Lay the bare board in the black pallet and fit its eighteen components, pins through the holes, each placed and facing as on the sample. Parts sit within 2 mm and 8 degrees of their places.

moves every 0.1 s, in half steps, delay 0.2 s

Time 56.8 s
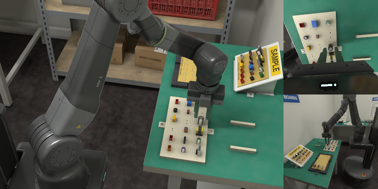C544 R550735458500600500598500482026e487611437

R498532498
R498538500
R500534500
R498520498
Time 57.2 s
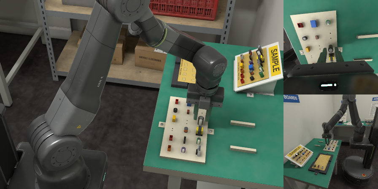C544 R550737459500600500598500482026e488613439

R498506498
hold
R498498498500500500486
hold
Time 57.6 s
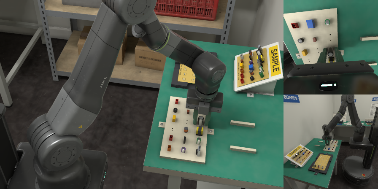C544 R550743459500600500598500482026e491615440

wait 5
R498498498500500500493
R498498498500500500504
hold
hold
hold
